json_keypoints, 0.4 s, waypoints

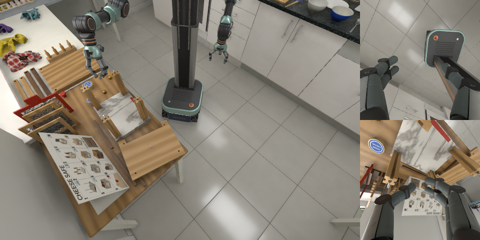R 636 -320 1079, 44 9 -90, 2 99 11, 17, tips 0 -17 144, 12 18 145, -12 17 146. L 114 289 830, 1 0 -100, 0 -100 0, 90, tips 0 54 145, 12 -53 147, -12 -53 147. Base. Camera 1201 235 1734, -50 -12 -86, -19 98 -2
{"right": {"points": [584.0, -330.6, 1186.0, 636.1, -338.8, 1076.6, 636.9, -301.8, 1080.6], "thumb": [0.0, -17.0, 144.1], "index": [11.5, 17.7, 145.3], "middle": [-11.5, 16.8, 145.5]}, "left": {"points": [113.4, 289.9, 949.9, 114.1, 234.3, 830.2, 114.1, 344.4, 829.6], "thumb": [0.0, 54.2, 145.3], "index": [11.5, -53.0, 147.0], "middle": [-11.5, -53.0, 147.0]}, "base": [0.0, 0.0, 0.000]}

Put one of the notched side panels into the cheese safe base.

{"right": {"points": [596.8, -326.9, 1188.2, 646.4, -343.7, 1078.2, 652.2, -303.1, 1082.3], "thumb": [0.0, -20.0, 145.1], "index": [11.5, 18.7, 146.3], "middle": [-11.5, 18.8, 146.5]}, "left": {"points": [113.1, 289.7, 950.0, 113.8, 234.1, 830.3, 113.8, 344.1, 829.7], "thumb": [0.0, 54.1, 146.1], "index": [11.5, -53.3, 146.9], "middle": [-11.5, -53.3, 146.9]}, "base": [-0.2, -0.1, 0.000]}
